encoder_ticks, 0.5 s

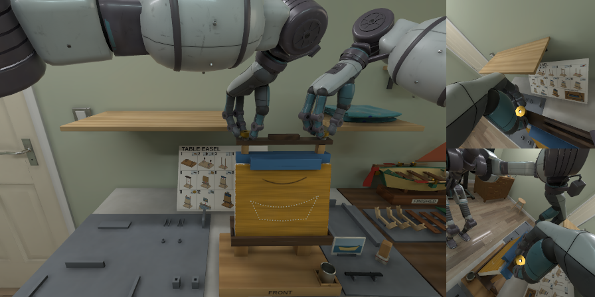R joints 134 44 -77 70 128 -102 -67, 760 -261 1254, 1 -1 -100, -27 96 -1, 24, tips 22 35 153, 34 79 155, 9 80 154. L joints 150 13 -96 86 84 -108 112, 757 -60 1251, 2 -1 -100, -69 -72 0, 23, tips 21 -36 153, 34 -78 154, 9 -80 155. Torso joints 398. Base. Head 0 20. Camera 243 -1 1389, 94 0 -34, 0 -100 0
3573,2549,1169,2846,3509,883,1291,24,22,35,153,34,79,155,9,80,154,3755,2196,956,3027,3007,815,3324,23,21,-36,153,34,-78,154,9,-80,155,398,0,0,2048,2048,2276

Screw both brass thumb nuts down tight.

3599,2613,1140,2947,3450,1035,1533,4,23,53,148,33,70,152,9,72,151,3768,2258,954,3101,2976,962,3111,5,24,-57,147,32,-70,152,8,-69,151,396,0,0,2048,2047,2277
